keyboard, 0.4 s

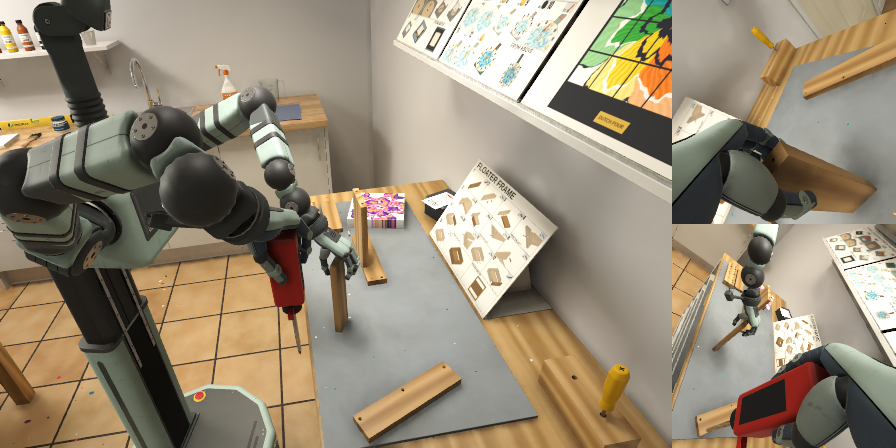R -101 342 457, 5 100 5, 44 -7 90, 31, tips -8 17 100, 19 56 104, 5 65 105, -14 61 101. L -36 629 793, -1 100 1, -95 -1 32, 39, tips 13 -13 105, 17 -64 105, 3 -65 105, -10 -65 102. Base. Camera 816, -3 53 85, 100 7 0

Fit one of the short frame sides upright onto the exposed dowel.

R> x15 L> f3 x14 thumb 0 -4 0 index 0 6 0 middle 0 6 0 ring 0 6 0
